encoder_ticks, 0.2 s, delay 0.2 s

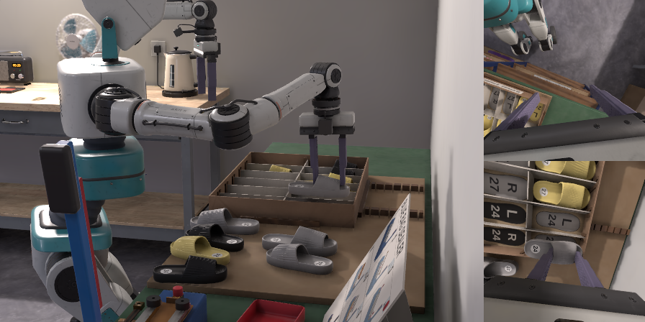R joints 87 47 -70 76 -100 105 -34, 550 -351 124, 4 -3 -100, 87 -50 6, 54. L joints -28 131 48 106 128 -91 43, 393 272 250, 0 0 -100, 0 100 0, 128. Torso joints 301. Base. Camera -129 -1939 626, 27 93 -26, 96 -28 -1
3032,2588,1255,2914,913,3245,1663,54,1733,3542,2598,3252,3502,1010,2535,128,301,0,0,2048

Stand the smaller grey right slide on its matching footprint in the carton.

2993,2601,1251,2934,904,3202,1670,48,1733,3541,2598,3252,3502,1010,2535,128,301,0,0,2048
